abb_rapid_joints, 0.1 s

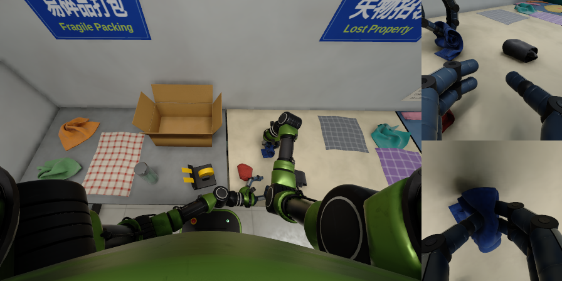R joints 16 10 85 22 -100 80, 512 -347 865, -2 -30 -95, -6 -95 30, 6, tips 0 -15 146, 12 9 148, -12 8 148. L joints -62 -8 79 100 -32 -10, 293 -257 890, 58 -78 -24, -80 -59 0, 32, tips 0 25 146, 12 -24 147, -12 -24 147. Torso joints 726. Base. Head 0 62. Camera 97 -1 1712, 47 0 -88, 0 -100 0
T_ROB_R: MoveAbsJ [16.2,10.3,85.1,22.1,-99.7,80.3], vmax, fine, tool0;
T_ROB_R: g_MoveTo 6.2;
T_ROB_R: Set_thumb [0.0,-15.0,146.1];
T_ROB_R: Set_index [11.5,8.6,147.7];
T_ROB_R: Set_middle [-11.5,8.1,148.1];
T_ROB_L: MoveAbsJ [-61.9,-8.2,79.2,100.1,-32.4,-9.7], vmax, fine, tool0;
T_ROB_L: g_MoveTo 31.8;
T_ROB_L: Set_thumb [0.0,25.1,145.6];
T_ROB_L: Set_index [11.5,-23.6,146.8];
T_ROB_L: Set_middle [-11.5,-24.0,146.5];
Set_torso [725.9];
Set_base [0.0,0.0,0.0];
Set_head [0.0,62.1];

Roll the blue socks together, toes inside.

T_ROB_R: MoveAbsJ [10.4,8.7,87.0,13.8,-97.3,83.2], vmax, fine, tool0;
T_ROB_R: g_MoveTo 0.0;
T_ROB_R: Set_thumb [0.0,-5.9,142.9];
T_ROB_R: Set_index [11.5,0.9,144.6];
T_ROB_R: Set_middle [-11.5,-0.5,144.4];
T_ROB_L: g_MoveTo 32.5;
T_ROB_L: Set_thumb [0.0,25.9,145.9];
T_ROB_L: Set_index [11.5,-23.7,146.9];
T_ROB_L: Set_middle [-11.5,-24.4,146.4];
Set_base [0.1,0.2,0.0];
Set_head [0.2,62.1];
